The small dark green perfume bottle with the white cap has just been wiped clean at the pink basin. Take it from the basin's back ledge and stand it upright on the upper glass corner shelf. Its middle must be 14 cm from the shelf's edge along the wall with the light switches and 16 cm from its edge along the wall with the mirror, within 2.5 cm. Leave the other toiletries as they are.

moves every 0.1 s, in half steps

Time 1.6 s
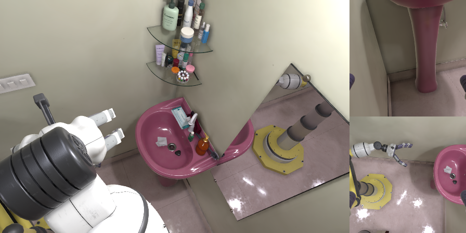C556 R451640318476582552587494549202t529383735i529616735m471616735r471384735e520668227 L408877419595517526524512404201t529617735i529383734m471383734r471617734e247852312

Lt500499500i500501500m500501500r500499500
L506486494497502500500t500488500i500512500m500512500r500488500
L514466483493504502500i500512500m500512500r500488500
L523442470489506503500t500489500i500511500m500511500r500489500
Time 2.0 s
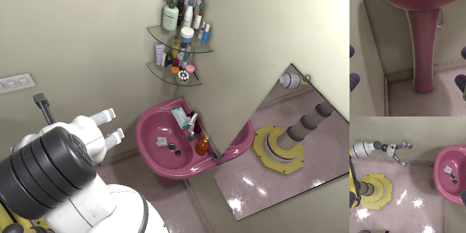C556 R451640318476582552587494549202t529383735i529616735m471616735r471384735e520668227 L410873417595519524522509403185t529606735i529395735m471395735r471605735e248852312

L532428458486508503500t500494500i500511500m500511500r500489500e541504475
L537418455486506503500t500495500i500511500m500511500r500489500
L540414455489504503500t500495500i500511500m500511500r500489500
L546410455492504503500t500493500i500511500m500511500r500489500
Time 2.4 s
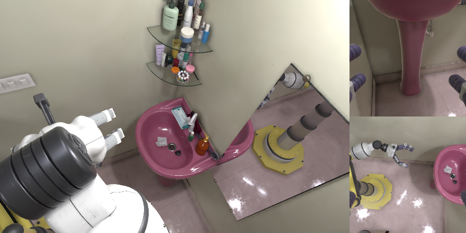C556 R451640318476582552587494549202t529383735i529616735m471616735r471384735e520668227 L417856407595523519519501402166t529598735i529407735m471407735r471593735e258853305

L547414457t500492500i500511500m500511500r500489500e573498465
L551410455496500501500t500492500i500511500m500511500r500489500e571496466
L553412457t500492500i500511500m500511500r500489500e554500488
L553416462497498500500t500492500i500512500m500512500r500488500e534508516
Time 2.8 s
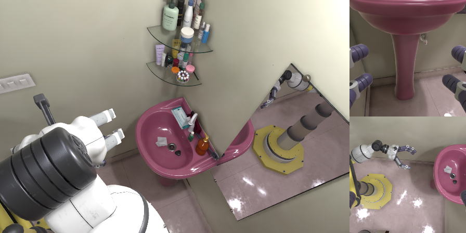C556 R451640317476582552587494549202t529383735i529616735m471616735r471384735e520668227 L427839398595525519520499402142t529588735i529421735m471421735r471579735e272852298

L557416463499498499500t500491500i500512500m500512500r500488500e523514542
L563416466500498500500t500491500i500512500m500512500r500488500e536514540
L567418468500498500500t500490500i500512500m500512500r500488500e546516550
L573422473500498500500t500490500i500512500m500512500r500488500e556516560
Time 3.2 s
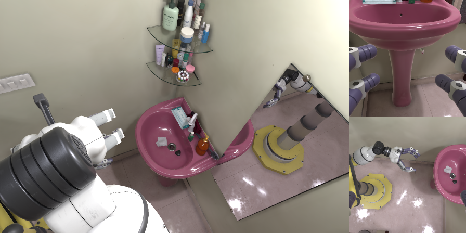C556 R451640317476582552587494549202t529383735i529616735m471616735r471384735e520668227 L441822391594527522524498403115t529576735i529435735m471435735r471565735e281854304

L575428480500498500500t500490500i500512500m500512500r500488500e562516568
L580432488501498499500t500491500i500512500m500512500r500488500e567516586
L586440494500498500500t500489500i500512500m500512500r500488500e575512589
L593448504500498500500t500488500i500512500m500512500r500488500e583504596
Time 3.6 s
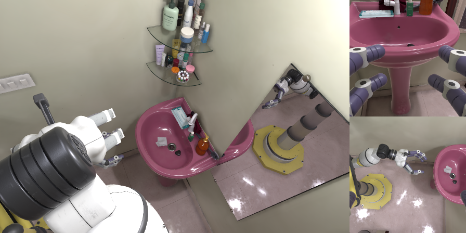C556 R451640318476582552587494549202t529383735i529616735m471616735r471384735e520668227 L458808389593527526527498404088t529563735i529449735m471449735r471551735e297857318

L596454512499498499500t500488500i500512500m500512500r500488500e583498604
L597468524500498500500t500488500i500512500m500512500r500487500e577494610
L598480533500498500500t500488500i500505500m500505500r500494500e572488613
L598488536499498499500t500487500i500505500m500505500r500495500e571480588
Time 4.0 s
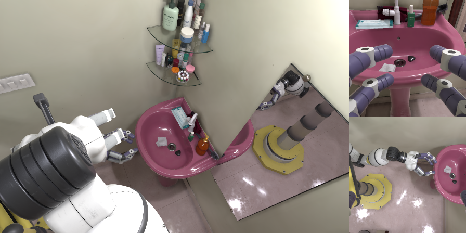C556 R451640318476582552587494549202t529383735i529616735m471616735r471384735e520668227 L478802395592528528530498405061t529548735i529461735m471461735r471539735e314855338

L600492540497498500500t500487500e568476591
L600492538t500496498i500508498m500508498r500492498e568472585
L598492539497500500500t500488496i500521494m500521494r500479494e569466575
L598496533497500500500t500495498i500507498m500507498r500493498e564462578
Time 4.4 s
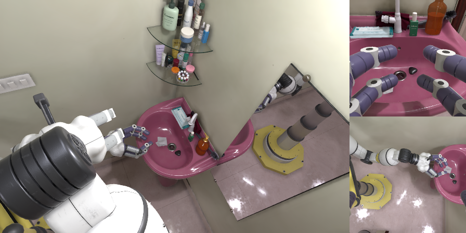C556 R451640318476582552587494549202t529383735i529616735m471616735r471384735e520668227 L499800402591530529531496405035t529535732i529474731m471474731r471526731e330849354

L600494532497498500500t500488498i500511497m500511497r500489497e566456567
L601496531t500503502i500491503m500491503r500509503e564452569
L604494525497500500500i500489503m500489503r500512503e565448565
L599496521e563446555
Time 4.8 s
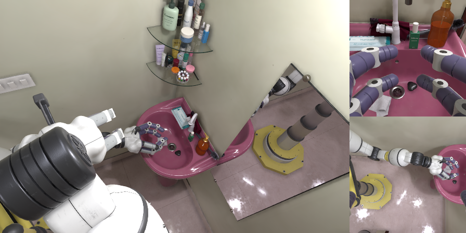C556 R451640318476582552587494549202t529383735i529616735m471616735r471384735e520668227 L521799408590531530533495406041t529535734i529468734m471468734r471532734e345838368

L596496515t500502501e558444558
L587498511499500499500t500501501e552448544
L574500507e544454532
L561498500499502499500e533460538
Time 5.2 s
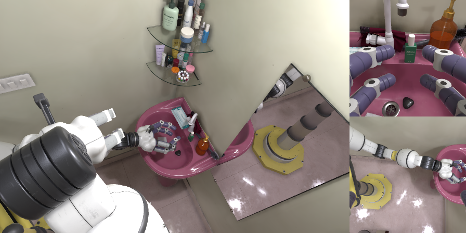C556 R451640318476582552587494549202t529383735i529616735m471616735r471384735e520668227 L538798410590531531534494406046t529537735i529464734m471464734r471536734e357827376

L548498499e525464535
L527502501
hold
hold
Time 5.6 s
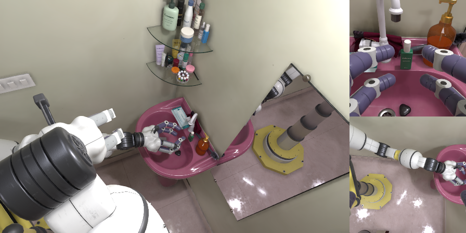C556 R451640317476582552587494549202t529383735i529616735m471616735r471384735e520668227 L543798410590531530534494406046t529537735i529464734m471464734r471536734e361822380

hold
hold
hold
L518504504499500501500
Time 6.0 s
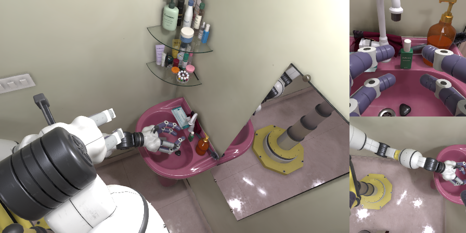C556 R451640317476582552587494549202t529383735i529616735m471616735r471384735e520668227 L543798410590531530533494406046t529537735i529464734m471464734r471536734e361822381

L537508511497498503500e526470516
L554510516497494503500e537452528
L557512521497494503500e540442533
L557510521496496501500e539438532
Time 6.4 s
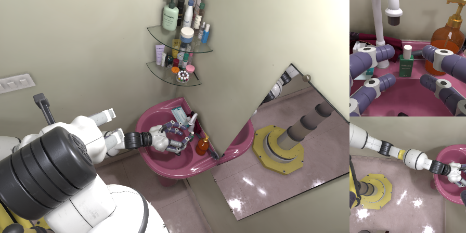C556 R451640317476582552587494549202t529383735i529616735m471616735r471384735e520668227 L555800413588533532537493407046t529537735i529464734m471464734r471536734e368814384

L551508524e534446522
L543508519499500501500e531458508
L539506518e527464501
L530506512e523472500
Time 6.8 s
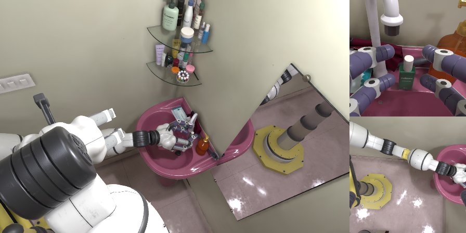C556 R451640318476582552587494549202t529383735i529616735m471616735r471384735e520668227 L564802417588534533537492408046t529537735i529464734m471464734r471536734e375804386

L524504512e517476500
L516504507e511482505
L513500504t500494500i500505500m500505500r500495500e506482511
L507502501t500488500i500511500m500511500r500489500e504488510
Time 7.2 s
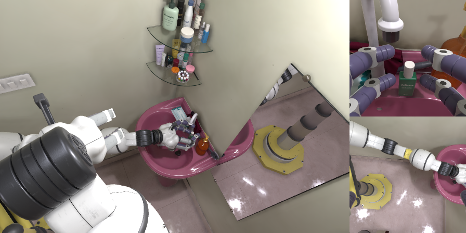C556 R451640318476582552587494549202t529383735i529616735m471616735r471384735e520668227 L567803419588534533538492408041t529533735i529466734m471466734r471534734e378799387

L504502501t500487500i500511500m500511500r500489500
L501500501t500487500i500511500m500511500r500488500
Lt500494500i500511500m500498500r500501500
Lt500494499i500504500
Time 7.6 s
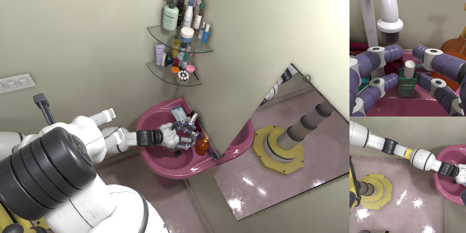C556 R451640318476582552587494549202t529383735i529616735m471616735r471384735e520668227 L568803419588534532537492408014t529520735i529480734m471472735r471528735e378799388

Lt500496500i500505500
Lt500498499i500501499m500506499r500494499
Lt500497499i500506498m500511498r500489498
L500496500t500494497i500510496m500516496r500484496
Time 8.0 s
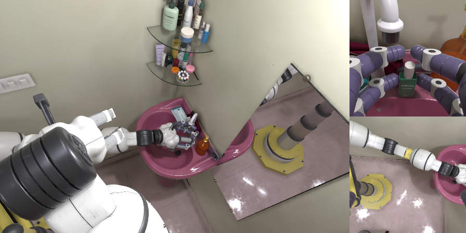C556 R451640318476582552587494549202t529383735i529616735m471616735r471384735e520668227 L568803419588534532537492408006t529516734i529484733m471473735r471527735e378798388

L500492500t500493497i500511496m500516495r500484495
L500486500
L501482499i500504498
L501486499t500502501i500496501m500508498r500492498
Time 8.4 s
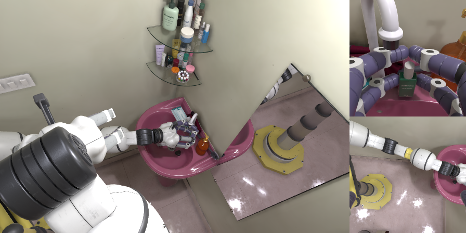C556 R451640318476582552587494549202t529383735i529616735m471616735r471384735e520668227 L568800419588534532537492408000t529512732i529490731m471473735r471527735e378798388

Lt500504501i500494502m500506498r500495498
hold
Lt500499500i500501500m500511497r500490497
Lt500494498i500508497m500516495r500484495
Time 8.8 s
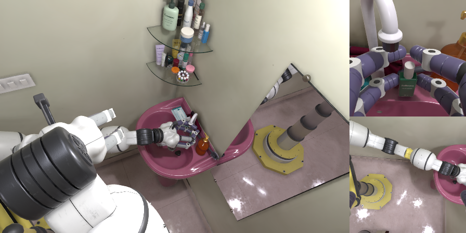C556 R451640318476582552587494549202t529383735i529616735m471616735r471384735e520668227 L568800419588534532537492408003t529514733i529486733m471473735r471527735e379797388

hold
hold
Lt500502501i500499501m500509497r500490497e498492517
Lt500504502i500495502m500505498r500494499e495482534
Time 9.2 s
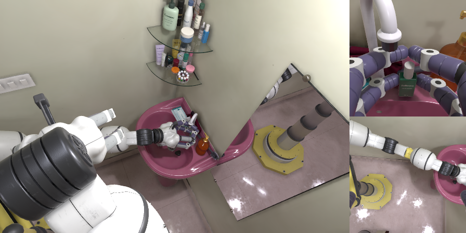C556 R451640317476582552587494549202t529383735i529616735m471616735r471384735e520668227 L568800419588534533537492408000t529513732i529489732m471473735r471527735e379797389

Lr500494498e494474541
Lt500500499i500499500m500510497r500491497e494470544
L500498500t500495498i500506497m500515495r500485495e495468545
L497500500t500494497i500508496m500516494r500484494e495470543
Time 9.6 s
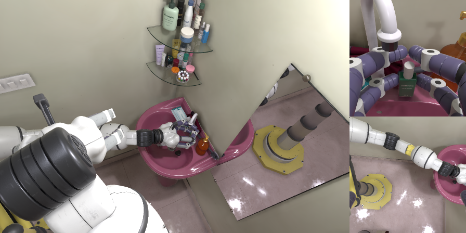C556 R451640317476582552587494549202t529383735i529616735m471616735r471384735e520668227 L568800419588534534538492408000t529512732i529488731m471473735r471527735e378792397

L486498489e486490531
L471492475499500501500t500500499i500501500m500512496r500488496e481510520
L452488457499498501500t500505502i500495503m500506499r500495499e473532510
L440476447500494500500i500495502m500506498e472540503
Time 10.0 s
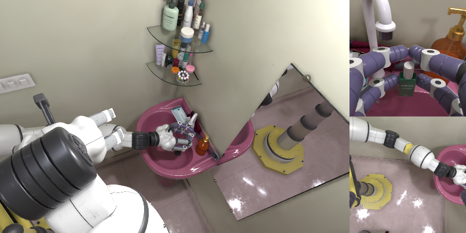C556 R451640318476582552587494549202t529383735i529616735m471616735r471384735e520668227 L560798412588534534539492408001t529514732i529487732m471472735r471527735e374794401

L431458450500488500500t500502502i500498501m500508498r500493498e476534499
L433436460500486500500t500496499i500505498m500514496r500487496e490518496
L439416477500482503500t500493497i500509496m500516494r500484494e506496497
L449402498500480503500e521478495
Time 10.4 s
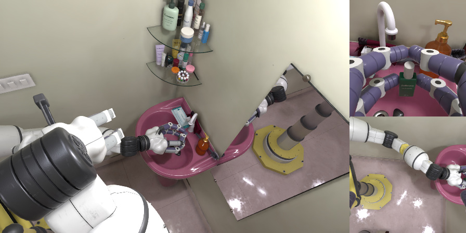C556 R451640318476582552587494549202t529383735i529616735m471616735r471384735e520668227 L548787406585534541546492412000t529512732i529489731m471473735r471527735e370799402

L464390515500478503500i500504498e534458494
L474390525499476501500t500503501i500496501m500508497r500492497e542446491
L478388529499474501500t500504501i500494502m500506498r500495498e545434493
L478386532501474501500e547420500
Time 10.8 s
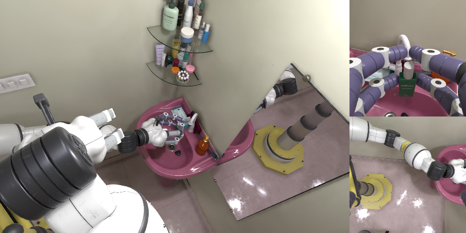C556 R451640317476582552587494549202t529383735i529616735m471616735r471384735e520668227 L540763411577534554560491421003t529514733i529486732m471473735r471527735e376790401

L477386533501474501500t500499500i500501500m500511497r500490497e545416499
L477386530501474501500t500494498i500508497m500516495r500484495e545416491
L478388529500474500500i500509497e544420484
L478388532500476500500e542418482
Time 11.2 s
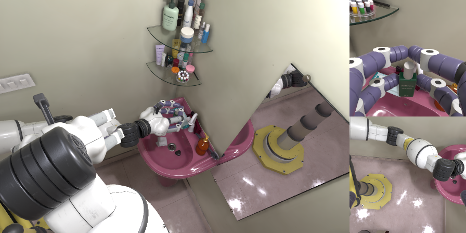C556 R451640318476582552587494549202t529383735i529616735m471616735r471384735e520668227 L535740418567534566572491432000t529511732i529489731m471473735r471527735e384774401

L478388532501476501500t500500499i500501500m500512496r500488496e538414484
L475388532501478501500t500504502i500494502m500506498r500495499e532410489
L477388530500478500500e524390504
L477388530500480500500t500502501i500497501m500508498r500492498e512374520
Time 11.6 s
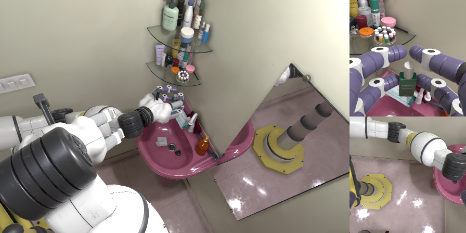C556 R451640318476582552587494549202t529383735i529616735m471616735r471384735e520668227 L530718425556535575582491443004t529515733i529485733m471473735r471527735e390756400

L477386533503484500500t500496499i500505498m500513496r500487496e505372524
L475390532500488500500t500494497i500509496m500516494r500484494e503394511
L474392533i500508497
L474390533
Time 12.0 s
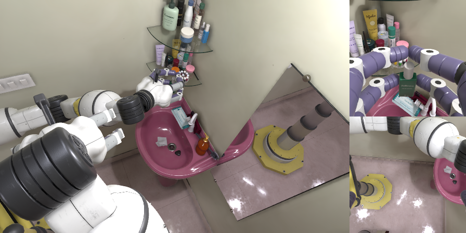C556 R451640317476582552587494549202t529383735i529616735m471616735r471384735e520669227 L524695432550535579586492449000t529512732i529489731m471473735r471527735e391733402

L474390533500500500500t500503501i500497502m500508498r500492498
L474388536t500504502i500494503m500505499r500495499e490428507
L475390534i500495502e486426509
L477396539t500499499i500501499m500511496r500490496e485430507
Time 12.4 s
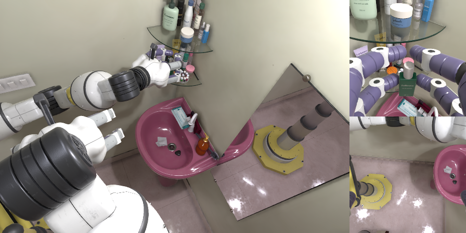C556 R451640317476582552587494549202t529383735i529616735m471616735r471384735e520668227 L519672440550535579586492450004t529515734i529485733m471473735r471527735e390717403

L481396548t500494497i500508496m500516494r500484494e487426502
L486400558e484428502
L493418568e484438502
L504440576t500500501i500501500m500512496r500488496e486450500
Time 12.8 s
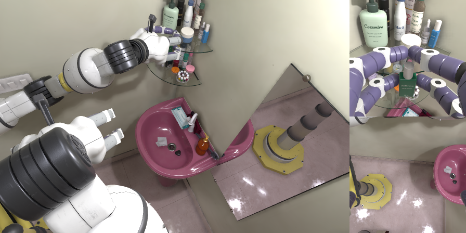C556 R451640317476582552587494549202t529383735i529616735m471616735r471384735e520668227 L517654452549536579586492450000t529511731i529489731m471473735r471526735e387701402

L514462583t500504502i500495502m500506498r500495498
L520482583t500504502r500495499
L521496573t500502501i500498501m500508498r500492498
L518508562t500497499i500505499m500513496r500487496
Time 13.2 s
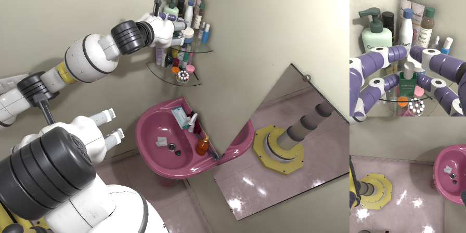C556 R451640318476582552587494549202t529383735i529616735m471616735r471384735e520668227 L521650468549537579586492450004t529515733i529485733m471473735r471527735e386692398

L514518544t500494498i500508497m500516495r500484495
L509530528t500495498
L504530513
L503524506t500502500i500497501m500508497r500492497
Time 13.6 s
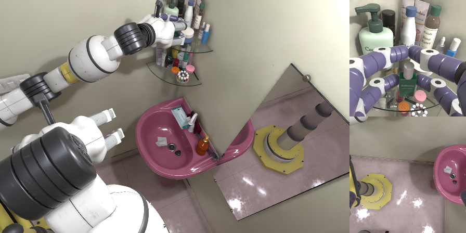C556 R451640318476582552587494549202t529383735i529616735m471616735r471384735e520668227 L522656474550535579586492450000t529512732i529490731m471473735r471527735e386696402

Lt500504501i500494502m500505498r500495498
L501504499
Lt500499500i500501500m500511497r500490497
Lt500494498i500508497m500516495r500484495
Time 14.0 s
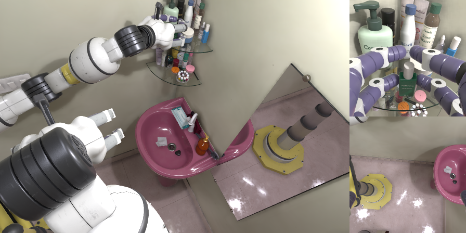C556 R451640317476582552587494549202t529383735i529616735m471616735r471384735e520668227 L522656473550534580586492449002t529514733i529486733m471473735r471527735e386698403

hold
hold
Lt500501500i500499500m500510497r500490497
L500500500t500504502i500495502m500505499r500494499
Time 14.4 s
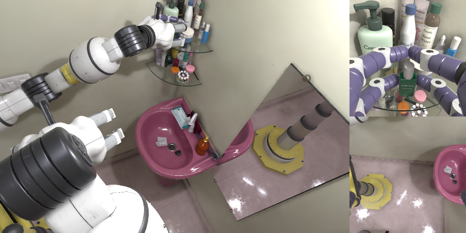C556 R451640318476582552587494549202t529383735i529616735m471616735r471384735e520668227 L522656473550534580586492449000t529512732i529488732m471473735r471527735e386698403

Lt500504501
Lt500501500i500499500m500509497r500490497
Lt500495498i500507497m500515495r500485495
Li500508496m500516494r500484494
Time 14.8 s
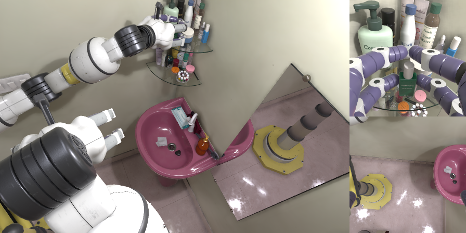C556 R451640318476582552587494549202t529383735i529616735m471616735r471384735e520668227 L522656473550534580586492449000t529512732i529489731m471473735r471527735e386698403

hold
Lt500499499i500503499m500514495r500486495
Lt500504501i500494502m500506498r500495498
hold
Li500496502m500507498r500493498
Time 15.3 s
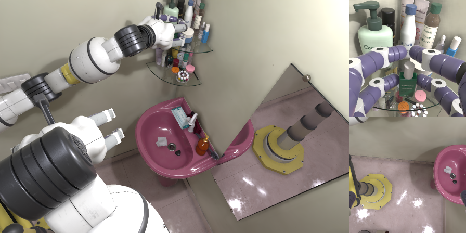C556 R451640318476582552587494549202t529383735i529616735m471616735r471384735e520668227 L522656473550534580586492449004t529515733i529485732m471473735r471527735e386698403

Lt500497499i500504499m500512496r500488496
Lt500494498i500509497m500516495r500484495
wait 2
Lt500502501i500498501m500509497r500490497
Lt500504502i500494502m500505499r500494499
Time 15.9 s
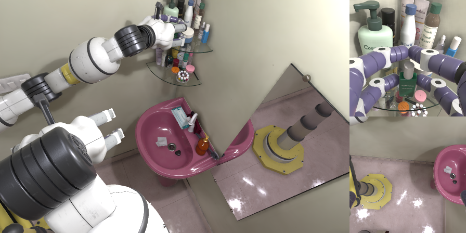C556 R451640318476582552587494549202t529383735i529616735m471616735r471384735e520668227 L522656473550534580586492449000t529512732i529489731m471473735r471527735e386698403

Lm500505498
Lt500500499i500499500m500509497r500490497
Lt500495498i500507497m500515495r500485495
Lt500494497i500509496m500516494r500484494
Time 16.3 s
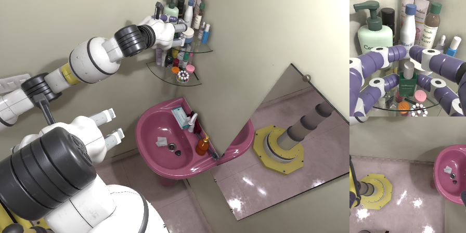C556 R451640318476582552587494549202t529383735i529616735m471616735r471384735e520668227 L522656473550534580586492449001t529513732i529486732m471473735r471527735e386698403

Li500507497
Lt500499500i500502500m500513496r500487496
Lt500505502i500495502m500505498r500495498
hold
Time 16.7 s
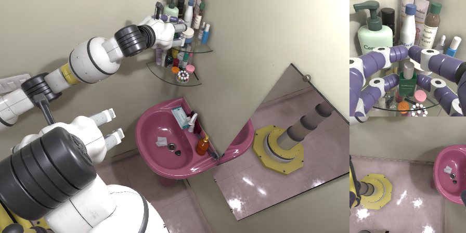C556 R451640318476582552587494549202t529383735i529616735m471616735r471384735e520668227 L522656473550534580586492449001t529514733i529487732m471473735r471527735e386698403

Lt500502501i500497501m500507498r500493498
Lt500497499i500504499m500513496r500487496
Lt500494498i500508497m500516495r500484495
Lt500495498
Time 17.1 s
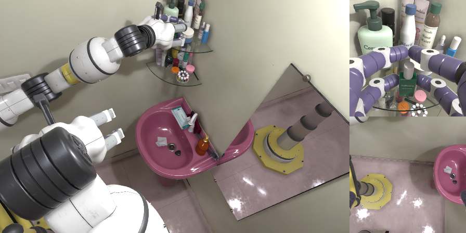C556 R451640318476582552587494549202t529383735i529616735m471616735r471384735e520668227 L522656473550534580586492449000t529512732i529489731m471473735r471527735e386698403

hold
Lt500501500i500498500m500509497r500490497
Lt500504502i500494502m500505499r500495499
Li500495502
Lt500501500i500500501m500509497r500491497
Lt500495497i500507497m500515495r500485495
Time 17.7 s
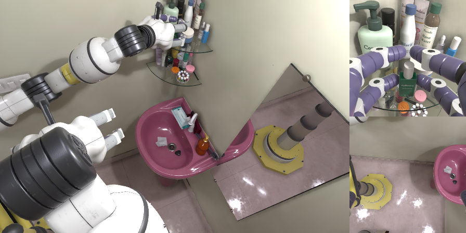C556 R451640318476582552587494549202t529383735i529616735m471616735r471384735e520668227 L522656473550534580586492449004t529515734i529485733m471473735r471527735e386698403

Lt500494497i500509496m500516494r500484494
Lm500516495
Lt500499499i500503499m500514495r500486495
Lt500504502i500494502m500506498r500495498
hold
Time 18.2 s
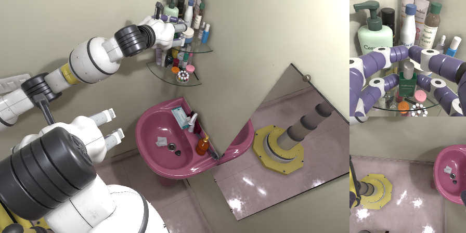C556 R451640318476582552587494549202t529383735i529616735m471616735r471384735e520668227 L522656473550534580586492449000t529513732i529489731m471473735r471527735e386698403

Li500496501m500507498r500493498
Lt500497499i500504499m500512496r500488496
Lt500494498i500509497m500516495r500484495
hold
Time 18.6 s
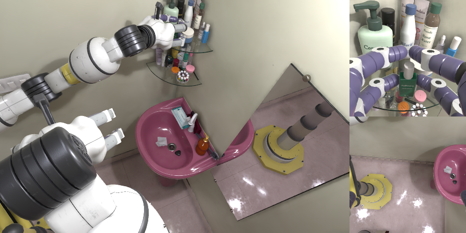C556 R451640318476582552587494549202t529383735i529616735m471616735r471384735e520668227 L522656473550534580586492449000t529512732i529488732m471473735r471527735e386698403

hold
Lt500502500i500498500m500509497r500490497
Lt500504501i500495502m500505498r500494498
Lt500504501i500495502
Lt500501500i500499500m500509497r500491497
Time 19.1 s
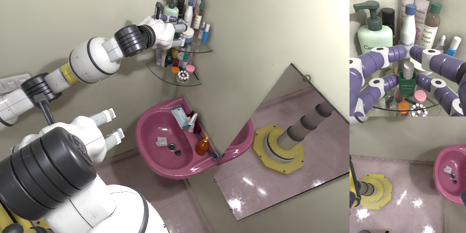C556 R451640318476582552587494549202t529383735i529616735m471616735r471384735e520668227 L522656473550534580586492449004t529515733i529485733m471473735r471527735e386698403

Lt500495498i500507497m500515495r500486495
L500502500t500494498i500508497m500516495r500484495
L500504500
Lt500502500i500499500m500511496r500489496
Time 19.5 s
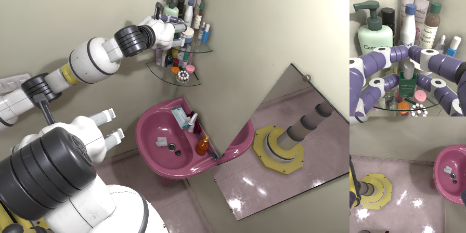C556 R451640317476582552587494549202t529383735i529616735m471616735r471384735e520668227 L522656473550534580586492449000t529512732i529489731m471473735r471527735e386698403

Lt500514501i500486502m500500498r500500498
Lt500524503i500475504m500490500r500509500
Lt500523502i500475503m500488500r500511500
Lm500488501r500511501
